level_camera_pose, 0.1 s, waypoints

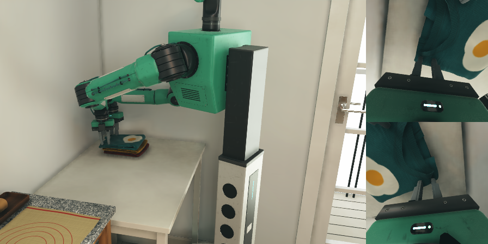R -368 736 1947, 5 100 -2, -92 5 38, 24. L -389 737 1805, 9 100 -1, 100 -8 3, 24. Base. Camera 1586, 1 32 95, 100 -3 0
R408684737505600498408505538024 L403684701509600499600492503024 B500500500

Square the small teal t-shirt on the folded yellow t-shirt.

R408686737506600498408506538023 L403686701 B501500500
